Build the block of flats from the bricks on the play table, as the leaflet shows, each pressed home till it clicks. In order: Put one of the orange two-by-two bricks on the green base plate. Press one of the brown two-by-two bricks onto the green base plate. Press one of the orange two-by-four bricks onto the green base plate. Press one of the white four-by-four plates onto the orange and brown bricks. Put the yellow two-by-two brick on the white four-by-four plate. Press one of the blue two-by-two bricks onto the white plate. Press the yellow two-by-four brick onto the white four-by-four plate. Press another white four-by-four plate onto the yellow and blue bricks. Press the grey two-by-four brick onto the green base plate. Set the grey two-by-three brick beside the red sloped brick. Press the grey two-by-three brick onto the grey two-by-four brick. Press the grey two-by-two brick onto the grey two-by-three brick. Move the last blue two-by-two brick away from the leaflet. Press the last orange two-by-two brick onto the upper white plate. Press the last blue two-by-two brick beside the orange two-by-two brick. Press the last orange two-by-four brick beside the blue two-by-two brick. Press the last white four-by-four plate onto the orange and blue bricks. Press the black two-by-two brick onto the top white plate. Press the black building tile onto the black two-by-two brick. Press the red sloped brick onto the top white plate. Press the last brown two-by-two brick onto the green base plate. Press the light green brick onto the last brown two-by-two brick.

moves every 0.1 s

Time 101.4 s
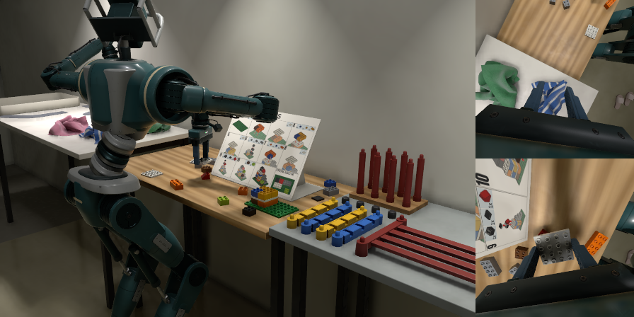C516 R467627677500600500458500409063e523568627 L367569778529594482446500416040e310554737

R536494458500510500500
R538495458500511500500
R538497458499511500500
R538499459499511500500
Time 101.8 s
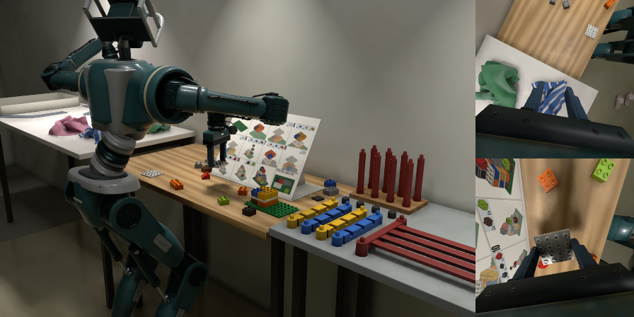C516 R483625659499600500445500417063e526564597 L367569777529594482446500416040e310554737

R537500459499510499500
R538501459500509499500
R539502459500509500500
R539503459499509500500
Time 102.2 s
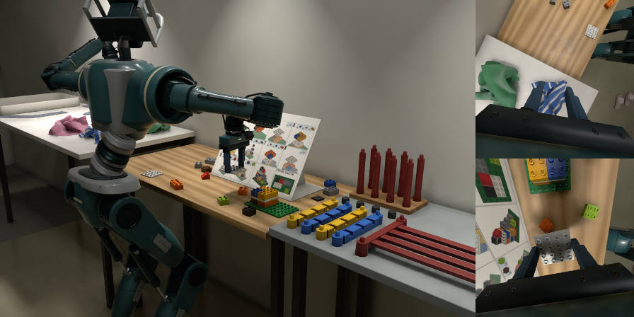C516 R499625641499600501433500426063e518560569 L367569777529594482446500416040e310554737

R538504459499508499500
R538505460500506499500
R535505463500505500500
R531505466499504500500
